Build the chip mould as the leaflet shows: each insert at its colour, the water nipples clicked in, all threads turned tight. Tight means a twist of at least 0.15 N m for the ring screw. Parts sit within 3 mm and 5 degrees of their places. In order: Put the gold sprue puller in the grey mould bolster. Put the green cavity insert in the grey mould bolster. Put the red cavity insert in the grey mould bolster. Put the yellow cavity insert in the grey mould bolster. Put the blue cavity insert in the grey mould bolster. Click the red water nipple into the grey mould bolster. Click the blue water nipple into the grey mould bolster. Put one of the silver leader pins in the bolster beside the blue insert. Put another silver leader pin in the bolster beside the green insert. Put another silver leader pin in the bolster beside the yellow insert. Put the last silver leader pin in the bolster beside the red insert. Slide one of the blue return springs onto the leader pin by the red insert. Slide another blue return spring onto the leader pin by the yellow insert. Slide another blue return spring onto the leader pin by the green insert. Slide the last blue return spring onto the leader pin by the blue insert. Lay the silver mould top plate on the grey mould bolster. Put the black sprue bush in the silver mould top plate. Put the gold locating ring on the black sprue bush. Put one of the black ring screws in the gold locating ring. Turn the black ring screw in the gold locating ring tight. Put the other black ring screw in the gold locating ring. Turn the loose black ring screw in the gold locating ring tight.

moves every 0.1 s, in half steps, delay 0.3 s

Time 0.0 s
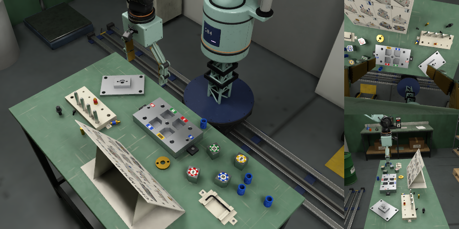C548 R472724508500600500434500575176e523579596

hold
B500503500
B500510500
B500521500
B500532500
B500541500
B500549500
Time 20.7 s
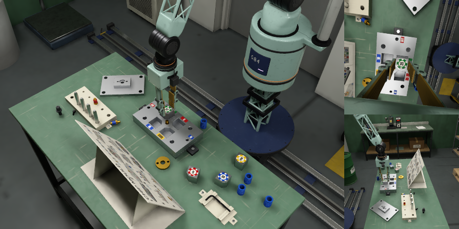C548 R490778511500600500575500566045e537592549

R500506500
R500506500
R500508500
R500508500
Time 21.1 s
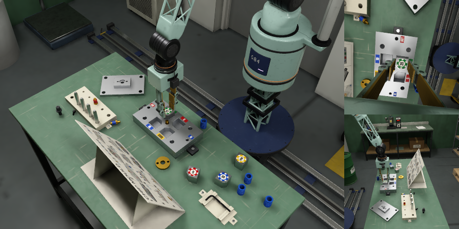C548 R490781511500600500575500566045e536594548

R500508500
R500504500
hold
hold
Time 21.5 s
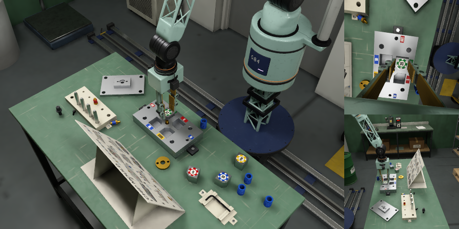C548 R490783511500600500575500566045e535596547

R500502500500500500511
hold
hold
hold
hold
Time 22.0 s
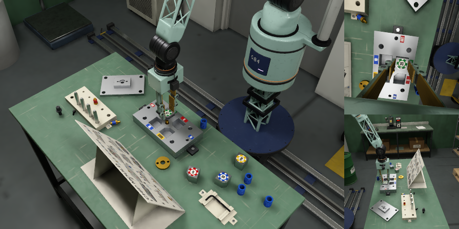C548 R490784511500600500575500566045e535596547

hold
R500494500
R500482500
R505468487500498500508
R516460456500492500500
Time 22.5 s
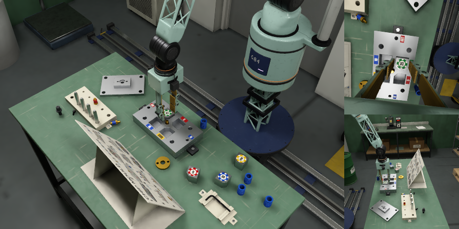C548 R490784511500600500575500566056e535596547

R524464423500486500500
R532476400500480500500
R535490392500478500500
R537498390500480500500
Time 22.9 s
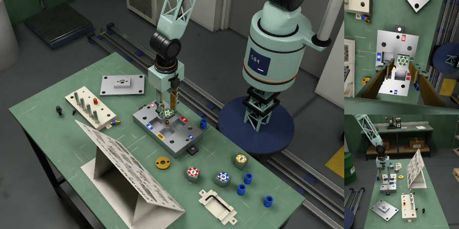C548 R492777506500600499573500569062e541592545

R537502390500480500500
R535502390498478498500
R537502388496478498500
R535502390496480500500
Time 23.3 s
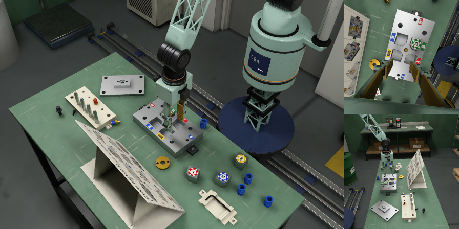C548 R500775483500600501562499579064e548596532

R537506390496480500500
R535510392496480498500
R532512402496482498500
R524518423496486500500
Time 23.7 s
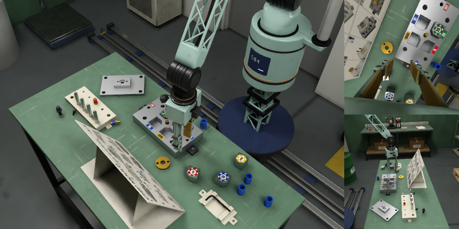C548 R508775460500600502549499587064e554603520

R517520448496490500500
R509518471496494500500
R503514486
R499510494496498500500
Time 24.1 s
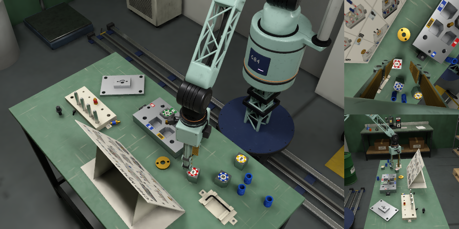C548 R514778442500600502538498592064e558610510

R500506498
R500502502
hold
hold
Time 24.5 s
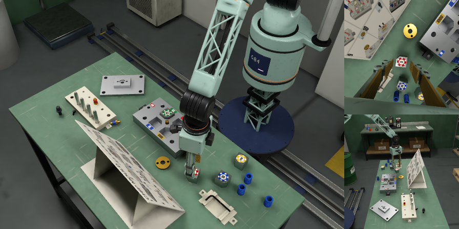C548 R515781439500600501536499593064e558612509

hold
R500512500500502498497
R498524500
R498530498
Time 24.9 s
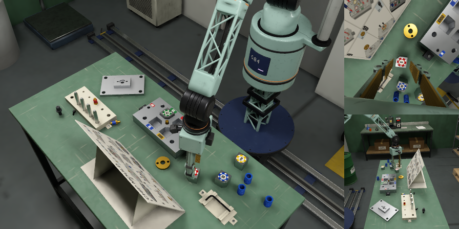C548 R515781439500600500536500593064e558612509

R500524498498500500500
R500516500
R500512502
R500506500
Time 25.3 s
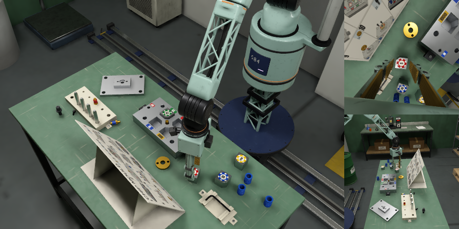C548 R514785439501600500537499593061e556615507

R500504500
hold
R500502500500500500460
R500500500500500500460
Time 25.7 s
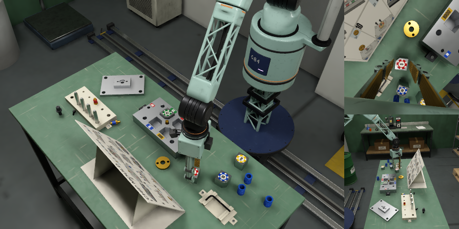C548 R514788439501600500537500593061e556616507

R500500500500500500460
R500500500500500500460
R500500500500500500460
R500500500500500500490
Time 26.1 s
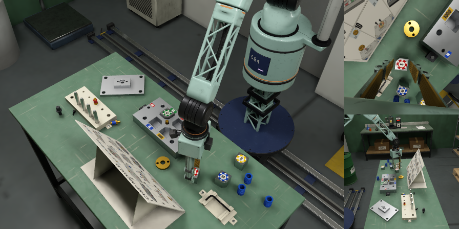C548 R514788439501600500537500593054e556616507

R500500500500500500490
R500500500500500500490
hold
hold
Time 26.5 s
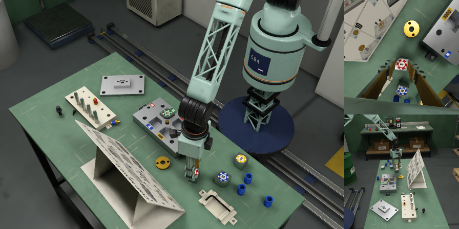C548 R514788439501600500537500593045e556616507

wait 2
R500490500
R500478502
R497450512500502500500
R495430527500506500500
R490424555500512500500
R484438578500518500500
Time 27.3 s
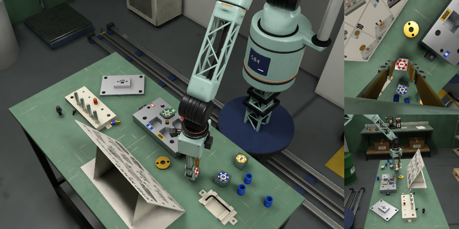C548 R514784440500600500537500593045e557613509

R482458596502522498500
R480474603502524498500
R478486603504524498500
R478490603504522500500
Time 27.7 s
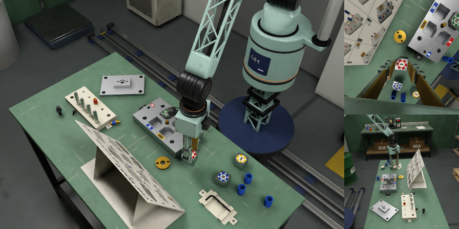C548 R511771454500600498548502588045e557600521

R479494605504522500500
R479498605504524500500
R480502599504522498500
R481506588504520498500
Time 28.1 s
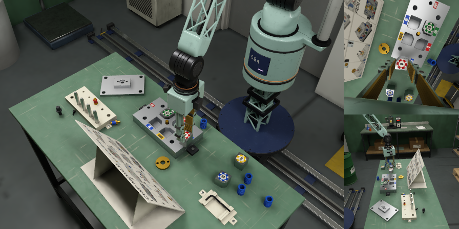C548 R507770476500600498562502578045e553592533

R487508570504516500500
R491512547504510500500
R495512525504506500500
R497510512
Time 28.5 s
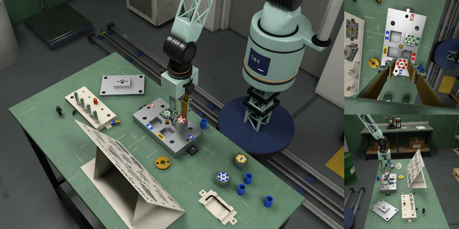C548 R503772495500600498573501569045e549588543

R500506504
R500502502
hold
R500496500
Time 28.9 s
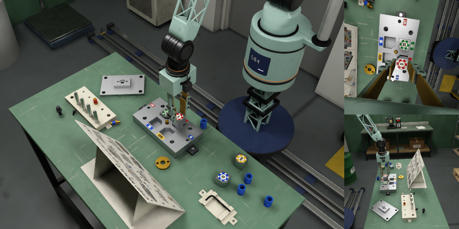C548 R502774498500600499575500567045e547590543

hold
hold
hold
R500498500
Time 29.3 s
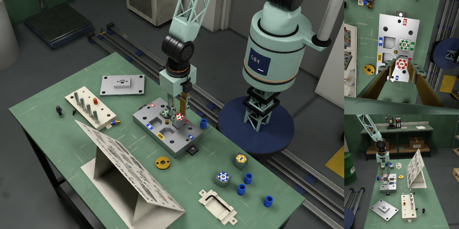C548 R502775498500600499575500567045e546590543

R498500502
R498502502
R500506500
R500508500
R500508500
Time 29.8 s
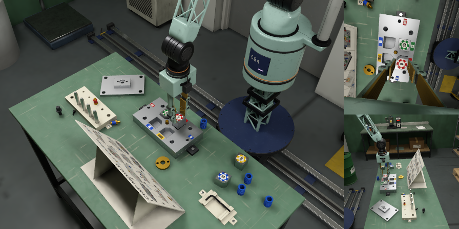C548 R502775499500600499575500567045e546590542

R500508500500500502500
R500510500
R500508500
R498508500
